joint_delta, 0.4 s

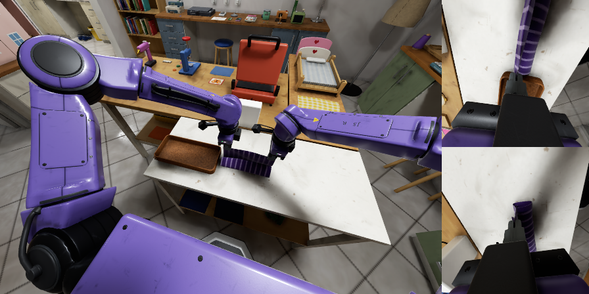R joints 122 25 56 104 88 76 -45, 486 -71 107, 10 0 -99, -99 -2 -10, 2. L joints 131 27 47 110 -47 -69 -6, 479 108 110, 11 0 -99, -99 -3 -11, 2. Torso joints 669. Base. Camera 120 22 596, 57 18 -80, 31 -95 0

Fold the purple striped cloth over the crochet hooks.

R551528475680361425725499 L579495457679297611686499 B500500500
